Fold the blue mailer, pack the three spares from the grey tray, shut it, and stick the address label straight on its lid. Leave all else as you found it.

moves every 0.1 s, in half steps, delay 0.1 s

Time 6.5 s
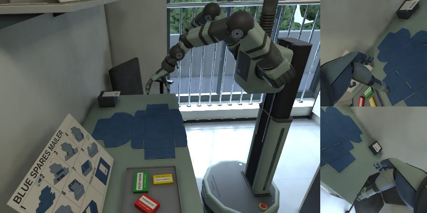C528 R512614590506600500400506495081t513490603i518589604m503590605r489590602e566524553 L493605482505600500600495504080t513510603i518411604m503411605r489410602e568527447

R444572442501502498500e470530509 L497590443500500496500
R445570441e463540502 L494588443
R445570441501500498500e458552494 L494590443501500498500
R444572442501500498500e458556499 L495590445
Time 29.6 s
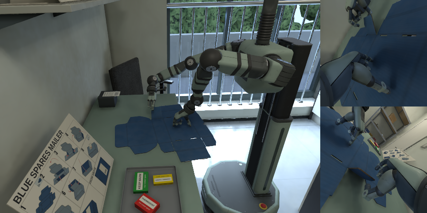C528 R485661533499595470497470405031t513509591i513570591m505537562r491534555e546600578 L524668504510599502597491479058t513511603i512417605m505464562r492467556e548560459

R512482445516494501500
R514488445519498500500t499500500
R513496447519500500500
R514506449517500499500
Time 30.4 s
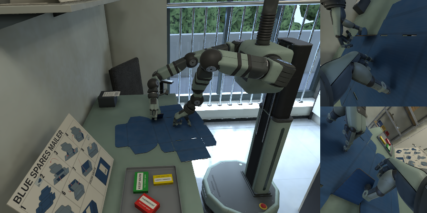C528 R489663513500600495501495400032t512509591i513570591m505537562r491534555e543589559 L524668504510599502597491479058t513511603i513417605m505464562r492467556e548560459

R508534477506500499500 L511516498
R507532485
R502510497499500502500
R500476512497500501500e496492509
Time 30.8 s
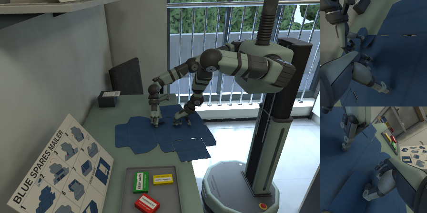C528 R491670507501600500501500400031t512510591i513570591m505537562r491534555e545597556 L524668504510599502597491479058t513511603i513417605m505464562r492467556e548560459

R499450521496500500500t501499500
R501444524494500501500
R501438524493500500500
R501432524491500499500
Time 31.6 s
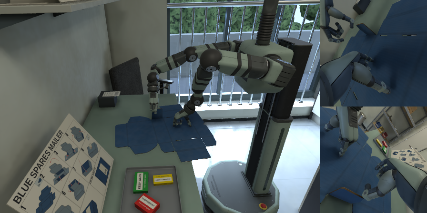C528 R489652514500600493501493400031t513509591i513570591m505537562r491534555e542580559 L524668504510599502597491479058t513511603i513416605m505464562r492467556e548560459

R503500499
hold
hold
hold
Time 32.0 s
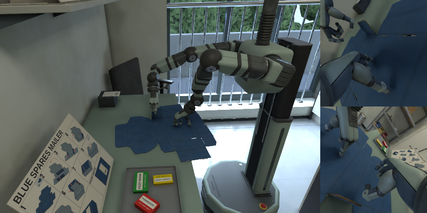C528 R489652514500600493501493400031t513509591i513570591m505537562r491534555e542581559 L524668504510599502597491479058t513511603i513416605m505464562r492467556e548560459

hold
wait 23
Re498500503
Re498486506
Re498476511
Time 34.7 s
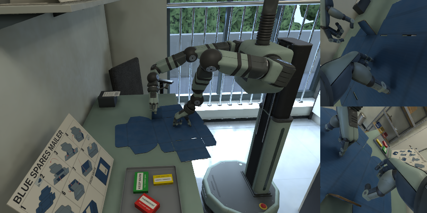C528 R489652514500600493501493400031t513509591i513570591m505537562r491534555e542580559 L524668504510599502597491479058t513511603i513416605m505464562r492467556e548560459

R502498501e499476516 Le498512499
Re495482518
Re496484521
Re498484522 Li501509502
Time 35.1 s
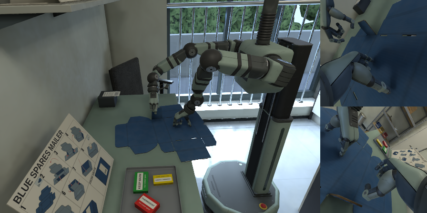C528 R489653514500600492501492400031t513509591i513570591m505537562r491534555e542575562 L524668504510599502597491479058t513511603i513416605m505464562r492467556e548560458

R503500502t500499501i500501501e501488524
R513484506504512498500t501495505i500504505 L509514497
R528470511508530495500t500492509i500508509
R543474518510546495500t500490511i500510512
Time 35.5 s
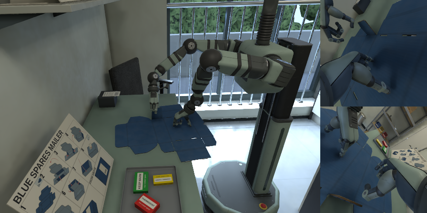C528 R490651515501600493498493400033t513508592i513571593m505537562r491534555e542568566 L524668504510599502597490479058t513511603i513417605m505464562r492467556e548560458

R554492523513556494500t499489509i500508509
R558504528514560493500t500491505i500507505
R558508528515560491500t501492501i500505501 L510514495i501508501
R558508528515562491500t500496500i500506499 L507494478495502492500
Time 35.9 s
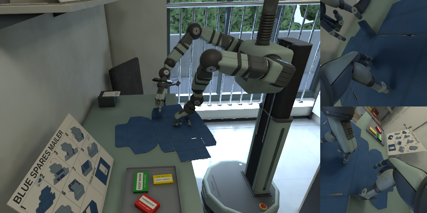C528 R500648520504600502460503408053t513495604i513583605m505537562r491534555e547548566 L524668504510599502597490479058t513511603i513416605m505464562r492467556e548560458

R556508524514560493500t499496499e521462483 L502468453
R549524520512550493500t499498499 L493454426494502494500i499502500
R540544516510538495500 L491458408494504494500i499490498
R523560508507522497500 L492486414494504494500i499488498
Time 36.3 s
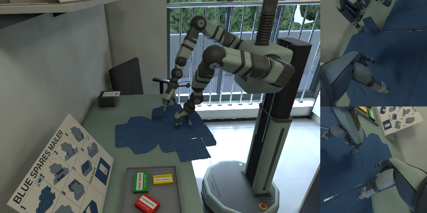C528 R512651526512599508426515434060t512490603i513589604m505537562r491534555e552539562 L524662495514599499597486478055t513511603i514424606m505464562r492467556e551554451

R508566503 L491516432495504497500
R501562503500502500500 L493536462i500496499
R501552503 L499542487
R502532501 L503530499i500499500
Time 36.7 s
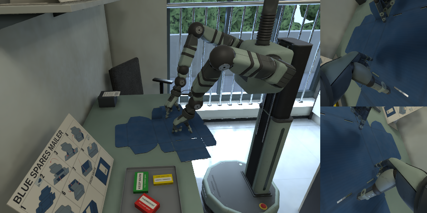C528 R514665527514598510420518442061t512489603i513589604m505537562r491534555e548548559 L522664480517599496595483476061t512511603i513412604m505464562r492467556e553553440

R504512500 L503512502e496518495
Le498512496
hold
hold
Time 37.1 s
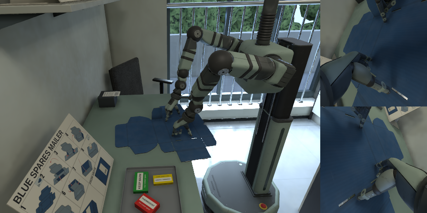C528 R515668527514599510420517443061t512489603i512590603m505537562r491534555e546552558 L522667480516599496596484476060t512511603i512411604m505464562r492467556e552557440

hold
Ri501499500
hold
Li501498499
Ri501499501
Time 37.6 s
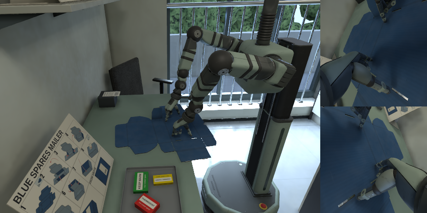C528 R514668527513599510420516442061t512489603i512590603m505537562r491534555e546552558 L522667480515599496596484476060t512511603i512412604m505464562r492467556e552557440

Ri502498501
R501502506501504498500 L497504505499504497500i501497499
R502502511501508498500 L491502511499508497500i502497499
R503502514501510498500 L487504513499510497500
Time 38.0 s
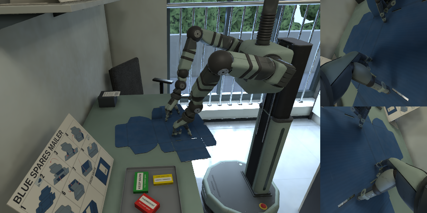C528 R514668527513599509419516443061t512489603i514590603m505537562r491534555e546552559 L521667480515599496595484475059t512511603i512414605m505464562r492467556e552557440

R502502518501510498500 L483504515499512497500i502495498
R502502518501510498500i499497501 L485504516499512497500i502494498
R502502518501512498500i498496501 L485504516499512497500
R502502518501512498500 L485504516498512499500i502493498
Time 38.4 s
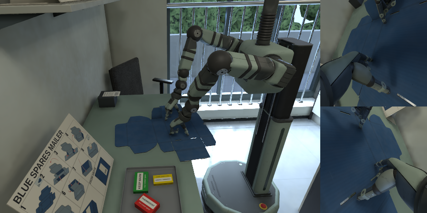C528 R515668530514599508415516449062t512489603i515591603m505537562r491534555e546552560 L518667482515599495593484468059t512511603i512414605m505464562r492467556e552557441

R504502517501510498500i498495501 L486504515498510499500
R504502512501508498500i498494501 L491504511499506497500i502495498
R503502507i499493502
Ri499492502
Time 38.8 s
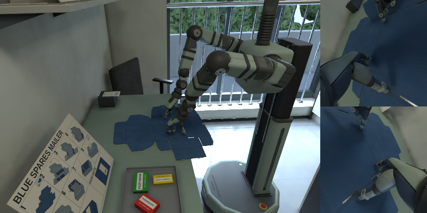C528 R515668532514599507412516456061t512489603i513589603m505537562r491534555e546551561 L515667485515599493591484461061t512511603i513410603m505464562r492467556e551558443

Ri500492502
Ri500491502 Li501497499
Ri501490502
Ri501490502 Li500498499
Ri501490502
Ri501491502
hold
Li500499500
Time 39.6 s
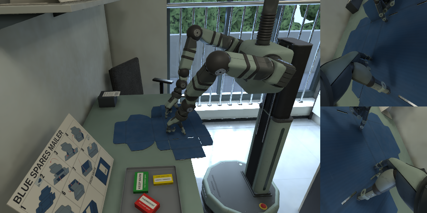C528 R514668532514599507411515456057t513489603i513581605m505537562r491534555e546551561 L515667485515599493591484461061t512511603i513410603m505464562r492467556e551558443

R505508503 Li501499500
R505512503
R508514505500502496500 L500504504498504499500i501500499
R511514509502506494500 L495504508498506499500i501501500
R512514510503508495500i501494501 L491504511499510497500i501502500
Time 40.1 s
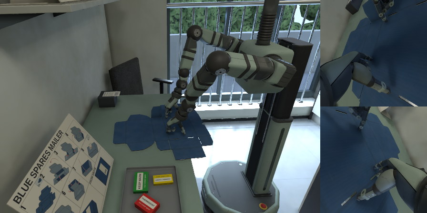C528 R514668532513599506411514457057t512489603i513581606m505537562r491534555e546551561 L514667485514599493590484459061t512511603i513411603m505464562r492467556e551558443

R513512513503510495500 L491504511499510497500i501502501
R514512516503510492500 L490504512499510497500i501502501
R514512519503510492500 L491506513499512497500i501503502
R514512516504508493500 L494506513i502502501
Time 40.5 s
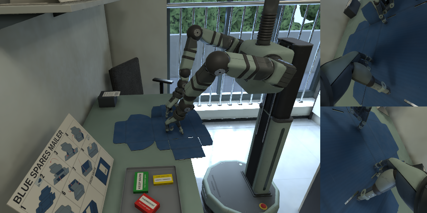C528 R515668533514599505408514463058t512489603i514583605m505537562r491534555e546551561 L512667487514599492587484453057t512511603i512419605m505464562r492467556e551559444

L498506506
Ri498490502 L502506504498502496500i502497499
Li502497500
hold
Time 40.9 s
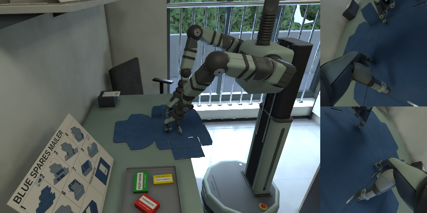C528 R516668534514599504407514465058t512489603i515584605m505537562r491534555e546551561 L511667488514599492586484451056t512511603i512422606m505464562r492467556e550559445

Ri498491501
Li502497500
Ri497491501 Li503496499
hold
R508512510503502495500 Li503495499
R507512512 Li502496500
